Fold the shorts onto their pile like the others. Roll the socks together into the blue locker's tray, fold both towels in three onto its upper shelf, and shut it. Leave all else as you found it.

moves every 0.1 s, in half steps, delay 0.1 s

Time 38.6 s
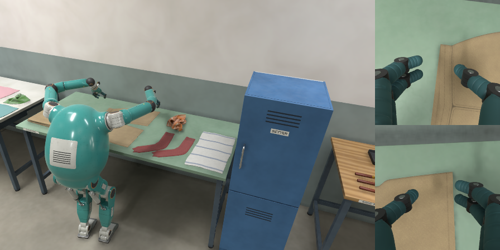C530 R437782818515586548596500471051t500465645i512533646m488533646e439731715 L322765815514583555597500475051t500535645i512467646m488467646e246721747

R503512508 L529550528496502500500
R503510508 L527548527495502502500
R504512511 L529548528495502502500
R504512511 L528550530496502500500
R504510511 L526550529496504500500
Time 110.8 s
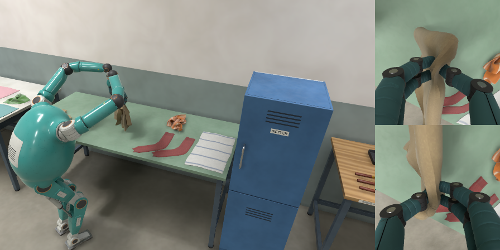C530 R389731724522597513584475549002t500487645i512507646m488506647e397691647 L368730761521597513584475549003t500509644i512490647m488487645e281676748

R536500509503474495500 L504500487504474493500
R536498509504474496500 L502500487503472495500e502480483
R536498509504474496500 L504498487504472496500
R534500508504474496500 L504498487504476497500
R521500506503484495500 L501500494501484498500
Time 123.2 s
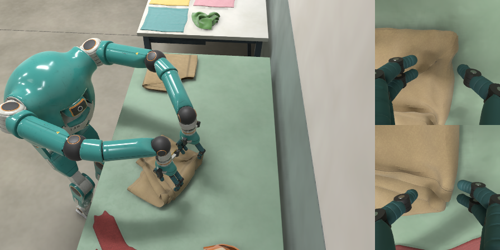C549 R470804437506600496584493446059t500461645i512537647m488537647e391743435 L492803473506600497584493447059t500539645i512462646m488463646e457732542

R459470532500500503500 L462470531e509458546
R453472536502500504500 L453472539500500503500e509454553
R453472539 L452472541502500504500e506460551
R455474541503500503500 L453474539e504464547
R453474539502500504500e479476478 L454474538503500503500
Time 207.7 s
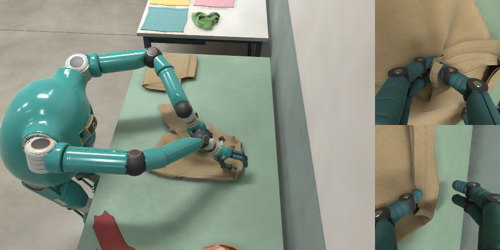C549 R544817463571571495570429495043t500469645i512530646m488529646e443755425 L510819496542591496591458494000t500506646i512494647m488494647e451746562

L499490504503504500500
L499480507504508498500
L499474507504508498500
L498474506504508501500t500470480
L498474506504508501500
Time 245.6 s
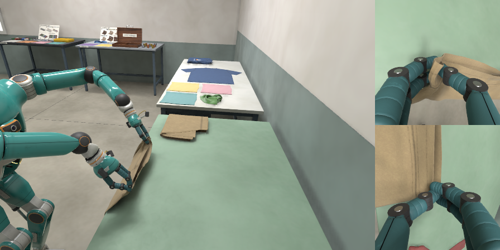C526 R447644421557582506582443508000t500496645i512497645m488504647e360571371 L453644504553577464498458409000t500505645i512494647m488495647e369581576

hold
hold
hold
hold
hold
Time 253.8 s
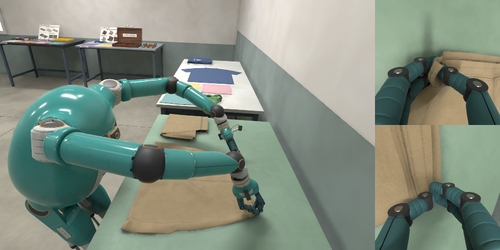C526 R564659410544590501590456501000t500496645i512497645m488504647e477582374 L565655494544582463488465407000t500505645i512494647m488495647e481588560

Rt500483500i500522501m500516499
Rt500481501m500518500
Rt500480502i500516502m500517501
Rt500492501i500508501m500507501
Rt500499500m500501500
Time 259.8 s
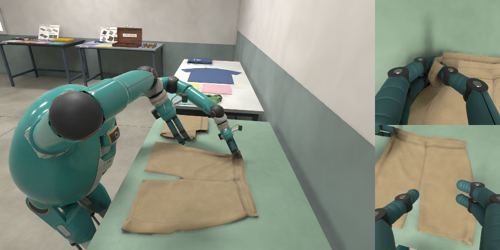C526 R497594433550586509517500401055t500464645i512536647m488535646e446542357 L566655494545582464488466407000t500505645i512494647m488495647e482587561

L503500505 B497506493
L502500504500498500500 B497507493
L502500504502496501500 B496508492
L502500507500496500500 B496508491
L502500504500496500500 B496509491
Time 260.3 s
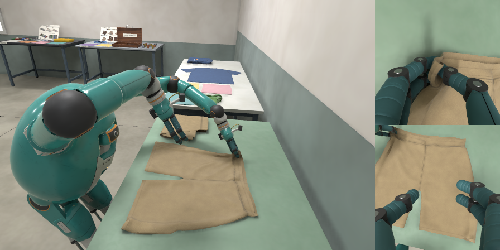C526 R495594434550586507514500401055t500464645i512536647m488535646e441542359 L566655495545582464488465407000t500505645i512494647m488495647e484587562

L502502504500496500500 B496509491
L503500505500496500500 B496510490
L502500507500496500500 B496510489
L502500507500496500500 B495511488
L502500507500496500500 B495511488
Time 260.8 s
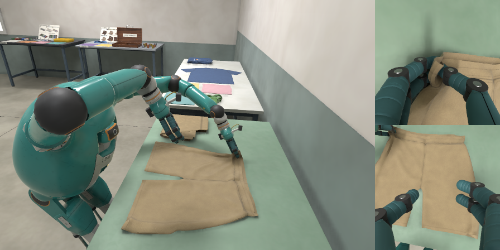C526 R492594436550586505510500400055t500464645i512536647m488535646e435542363 L566655495545582464488465407000t500505645i512494647m488495647e485587564

L503500505500496500500 B495512488
L505500507500494500500 B495512488
L505500507500494500500 B495512487
R500500500 L502498507500496500500 B495512487
L503500505500494500500 B494513487
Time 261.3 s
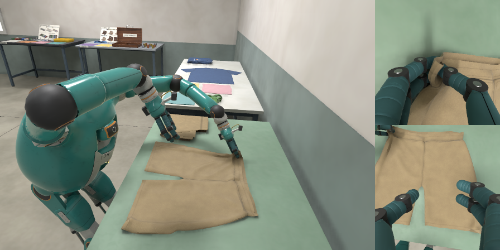C526 R488594437550586503506500400055t500464645i512536647m488535646e428542368 L566655494545582464488465407000t500505645i512494647m488495647e488586567

L504500508500494500500 B494514486
L504500508500494500500 B494514485
L504500508500494500500 B494514485
L503500505500494500500 B493514485
L504500508501494498500 B493515485
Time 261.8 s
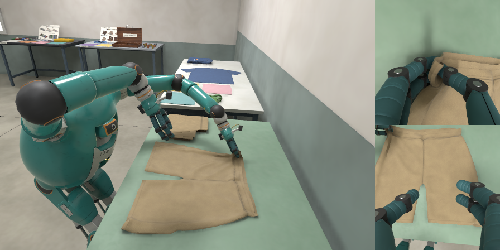C526 R484594440550586500500500400055t500464645i512536647m488535646e420542373 L566655494545582464489465407000t500505645i512494647m488495647e491586569

L504500508501494498500 B494515485
L504500508500494500500 B494515485
L507500508500494500500 B493515484
L504500508500494500500 B493516484
L503498510500494500500 B493516483
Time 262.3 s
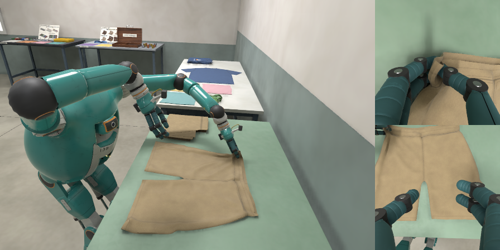C526 R480594442550586497494500400055t500464645i512536647m488535646e412542380 L566655494545582464488466407000t500505645i512494647m488495647e494586572

L505500509500494500500 B493516483
L507500508500494500500 B493516483
L505500507500492500500 B494516484
L504500508500492500500e499492502 B494516484
L504500508500494500500e500490500 B493516483
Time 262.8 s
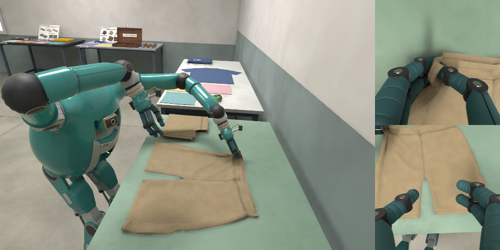C526 R475594446550586494487500401055t500464645i512536647m488535646e404542388 L566655494545582464489465407000t500505645i512494647m488495647e497585574

L505498509500494500500 B493516483
L504498511500494500500 B493516483
L505502509500494500500 B493516483
L504502508500492500500 B493516483
L504500508500492500500 B493516484
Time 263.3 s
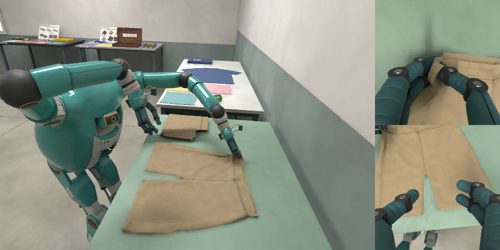C526 R470594449550586490481500402055t500464645i512536647m488535646e395542396 L565655494545582464488465407000t500505645i512494647m488495647e501584576

L504498508500494500500 B493516484
L505500509500494500500 B493516484
L505500509501494498500 B493516483
L504502508503494500500 B493516483
L504500508500494500500 B493515484
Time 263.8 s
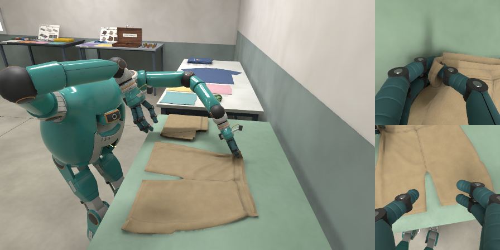C526 R467594453549586488475500403055t500464645i512536647m488535646e388542404 L565655494545582464488466407000t500505645i512494647m488495647e505584578

L505500507500492500500 B494515484
L504500508500494500500 B494515484
L505500507500494500500 B494515485
L505500509500494500500 B493515485
L504500508500494500500 B493514485
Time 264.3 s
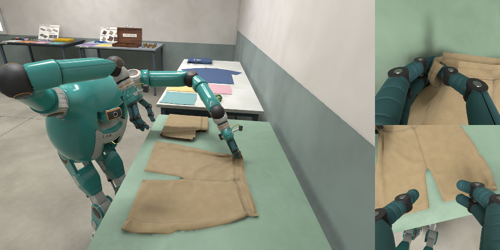C526 R463594457548586485469500405055t500464645i512536647m488535646e382542413 L566655494545582464488466407000t500505645i512494647m488495647e509584580

L502500507500494500500 B494514485
L502500507500494500500 B495513486
L505500507500494500500 B494513486
L505500507500494500500 B494513487
L502498507500496500500 B494513487
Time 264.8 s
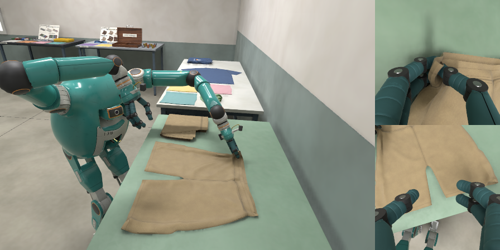C526 R460594460547586482464500407055t500464645i512536647m488535646e377542421 L565655494545582464488465407000t500505645i512494647m488495647e512583582

L502500507500496500500 B495513487
L505500507500494500500 B495512488
L505502507 B495511488
L503500505500496500500 B495511489
L501498506500496500500 B496510489
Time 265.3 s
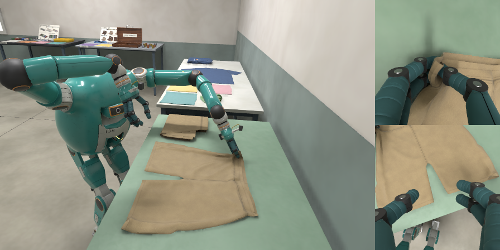C526 R457594464546586480460500408055t500464645i512536647m488535646e372542428 L565655494545582464488465407000t500505645i512494647m488495647e515583583

L503500505500496500500 B496510490
L505500504500496500500 B496509490
L502500504500496500500 B496509491
L501498506500496500500 B496509491
L502500504 B496508491
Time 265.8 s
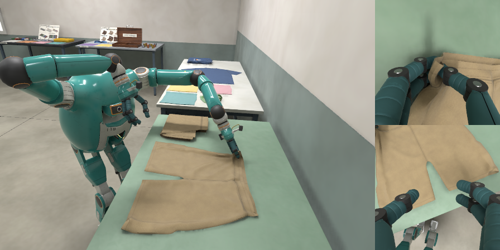C526 R455594466546586478457500410055t500464645i512536647m488535646e369542434 L565655494545582464488465407000t500505645i512494647m488495647e518583584

L502502504500496500500 B497507492
L503500502 B497507493
L502500501501498498500 B497507494
L502500504501498498500 B497506494
L500500503500498500500 B498505494
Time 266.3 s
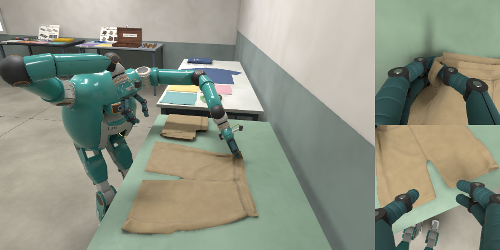C526 R454594468545586477454500411055t500464645i512536647m488535646e367542438 L565655494545582464488466407000t500505645i512494647m488495647e520583584

L502500501 B498504495
L502500501500498500500 B498504496
B498504496
L500500503
B499502498
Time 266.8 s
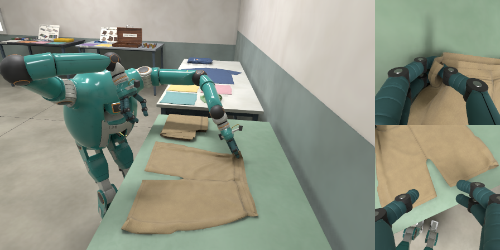C526 R453594470544586476453500412055t500464645i512536647m488535646e366542440 L565655494545582464488465407000t500505645i512494647m488495647e521583584

L500500500500498500500 B499502498
hold
hold
hold
R505514519502496504500t500501500i500498500m500499500
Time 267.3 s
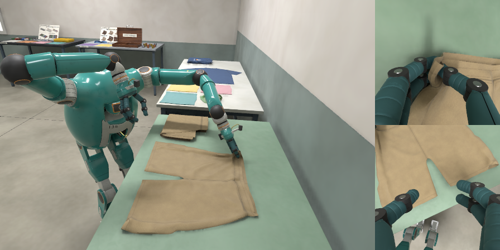C526 R453594470544586476452500412055t500464645i512536647m488535646e366542441 L565655494545582464488465407000t500505645i512495647m488495647e521583585

R513526541504492511500t500510500i500490500m500490500
R516530551504490514500t500504500i500497500m500497500
R516530551503490512500t500514497i500489498m500489498
R516530551504490511500t500504500i500495500m500495500
R515530548506490512500
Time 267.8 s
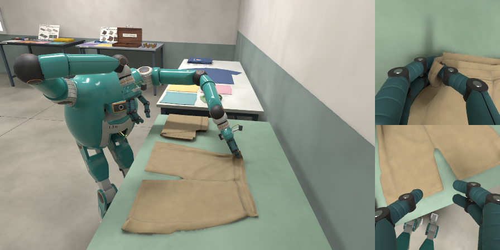C526 R456601481537591482459498409037t500474644i512527646m488527646e379542444 L565655494545582464488465407000t500505645i512495647m488495647e521583584

R515530548506490512500t500508499i500492499m500493499e549500516
R515530548506490512500t500499501i500499500m500500501e549500519
R514530550504490511500t500498501i500501500
R514530550504490511500
R514530550506490512500m500501500
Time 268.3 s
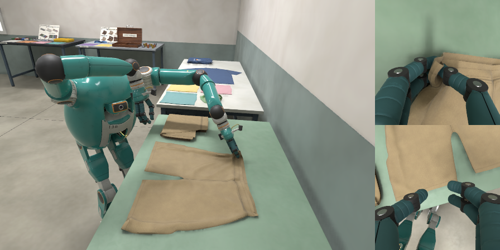C526 R460610495528595489468498405033t500475645i512524646m488525647e393543449 L565655494545582464488465407000t500505645i512495647m488495647e521583584

R517530549506490512500
R517530549506490512500
R514530550504490511500
R514530550504490511500
R515530548506490512500
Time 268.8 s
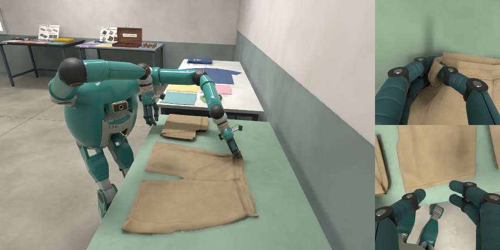C526 R463618509518598495477499403034t500474646i512525646m488525647e407548456 L565655494545582464488465407000t500505645i512495647m488495647e521583584

R515532548506490512500e548520533
R514532547504490511500e544516535
R510538542503494510500
R510548536502500507500
R509552530502502504500
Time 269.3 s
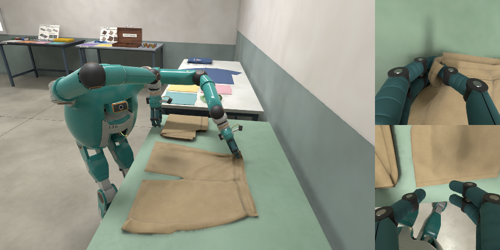C526 R467629522506600499484500401034t500474646i512525646m488525647e419554464 L565655494545582464488465407000t500505645i512495647m488495647e521583585

R508552529502502504500
R506550531501502506500
R508550532501502506500
R508552532499502504500
R506548528499504504500
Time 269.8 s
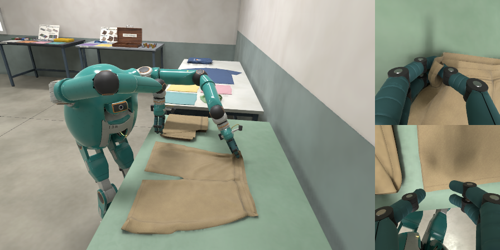C526 R469643530501600500482500402034t500474646i512525646m488525647e427562472 L565655494545582464488465407000t500505645i512495647m488495647e521583585

R502530517500502503500
R502510504
hold
hold
R500510500
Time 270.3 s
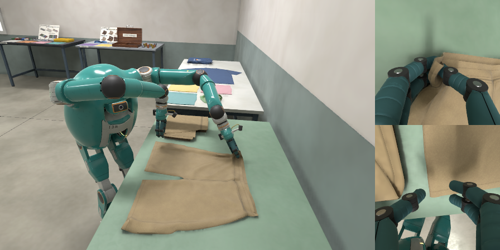C526 R469647532500600500481500402034t500474646i512525646m488525647e429565474 L565655494545582464488465407000t500505645i512495647m488495647e521583585

R499522502
R497526500
R498526499
R498526499
R498526499
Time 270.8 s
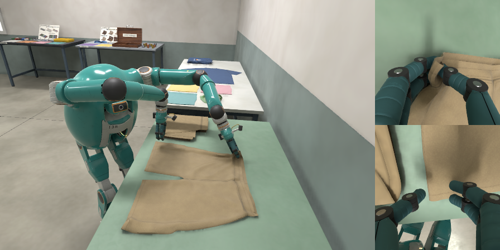C526 R469654532500600500481500402034t500474646i512525646m488525647e430569474 L565655494545582464488465407000t500505645i512495647m488495647e521583585

R498528499
R498526499e505508507
R500520500
R500512500
R500512500
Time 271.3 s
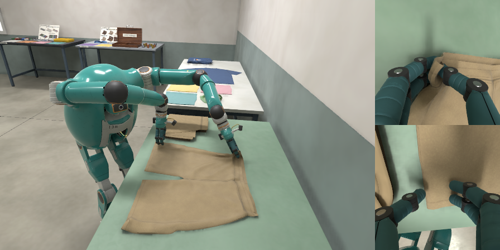C526 R468659532500600500482500402034t500474646i512525646m488525647e431571474 L565655494545582464488465407000t500505645i512495647m488495647e521583585

R500512500
R500512500
R500510500
R500506500
R500506500
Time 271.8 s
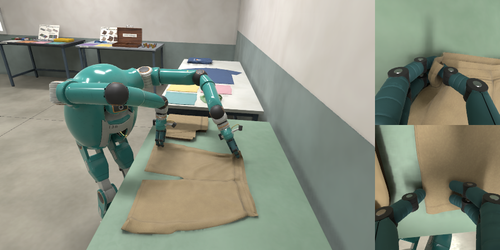C526 R468662532500600499481499402034t500474646i512524646m488525646e432573475 L565655494545582464488465407000t500505645i512495647m488495647e521583585

hold
hold
R500508500
Ri500501501
Rm500501501
Ri500502501
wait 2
Rt500505500i500496501m500496501
hold
Rt500505500i500496500m500496500
Rt500505500i500495500m500495500
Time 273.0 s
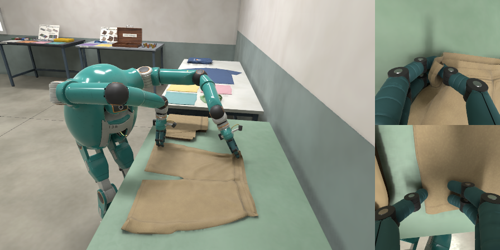C526 R468662532500600499481499402025t500479646i512521646m488521646e432572475 L565655494545582464488465407000t500505645i512495647m488495647e521583584

Rt500505500i500495500
Rt500505500m500496501
Rt500506500i500496501m500496501
Rt500506500i500496501m500496501
R499510502t500506499i500495500m500495500
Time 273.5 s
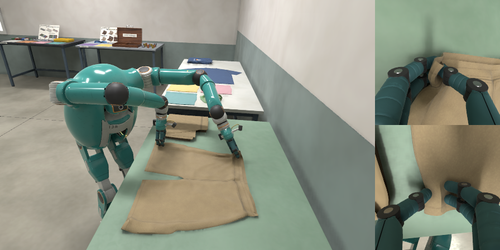C526 R469661532500600499481499402014t500485646i512517647m488516647e432572475 L565655494545582464488465407000t500505645i512495647m488495647e521583585

Rt500506500i500494500m500495500
Rt500502500i500494500m500494500
Ri500494500
Rt500500499i500494500m500495500
Ri500494500m500495500
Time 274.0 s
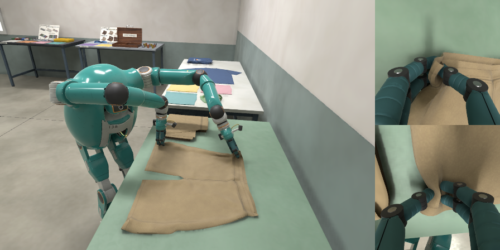C526 R469662532500600499481499402007t500486646i512510647m488510646e432573475 L565655494545582464488465407000t500505645i512495647m488495647e521583584

Ri500497500m500495500
Ri500501500m500495500
Rm500496500
Ri500499500m500501500
Rt500513495i500491497m500493497
Rt500523488i500483492m500485492
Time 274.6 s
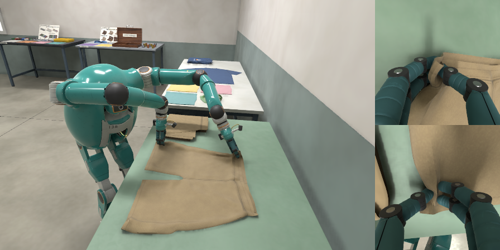C526 R469662532500600500481500402003t500487646i512508646m488506645e432573475 L565655494545582464488465407000t500505645i512495647m488495647e521583585

Rt500530482i500478489m500479489
Rt500528483
hold
Rm500483491
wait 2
R497496500499500502500 L500496500
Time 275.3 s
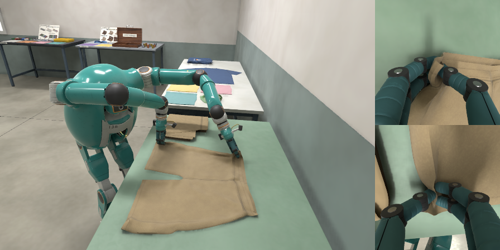C526 R469662532500600500481500402000t500490644i512504644m488503644e432573475 L565655494545582464488465407000t500505645i512495647m488495647e521583585

R498488499496500502500 L500494500
R498482499493500502500 L500492500
R500480500493500502500 L500492500
R500478500494500501500m500483491 L500490500
R498478499494500501500 L500492500
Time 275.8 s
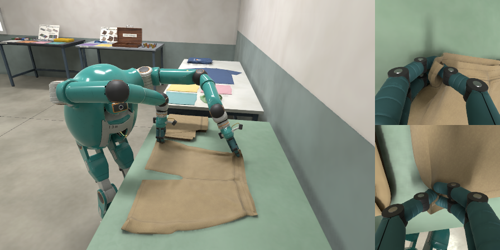C526 R468657532499600494481494402000t500491644i512502644m488503644e432569477 L565652494545582464488465407000t500505645i512495647m488495647e521582585

R500480497494500501500 L500492500
R501480498493500502500 L500492500
R500478500493500502500 L500492500
R500478500494500501500 L500492500
R500478497494500501500 L500492500
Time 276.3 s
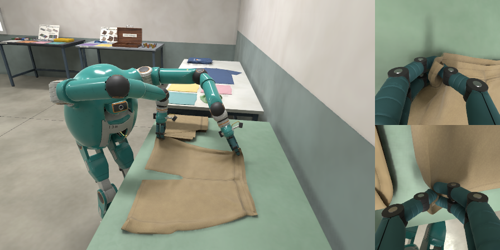C526 R468652531498599489481489402000t500491644i512502644m488503644e432565479 L565650494545582464488465407000t500505645i512495647m488495647e521581585

R500482497494500501500 L500492500
R500490500496500502500
R500496500
hold
hold
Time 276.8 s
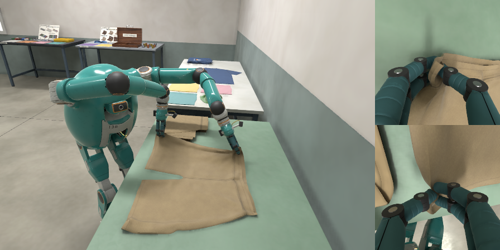C526 R468649531497599486482486403000t500491644i512502644m488503644e432563480 L565649494545582464488465407000t500505645i512495647m488495647e521581585

hold
R499488494504502498500 L500496497502500501500
R498474486507502498500 L501492493502502501500
R498468480507502498500 L499488489502502501500
R497468482507502498500 L499490489502502501500
R498468483508504499500 L499488489
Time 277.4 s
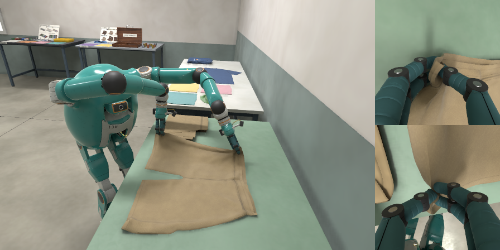C526 R468643527499600491480491403000t500491644i512502644m488503644e428561474 L565647492544583465488466407000t500505645i512495647m488495647e521580584

R498468483507502501500 L497490490503502500500
R498470483506502499500 L499490492
R499470482507502498500 L499490492503502500500
R499468482508504499500 L500490490
R498468483508504499500 L499490489502502501500
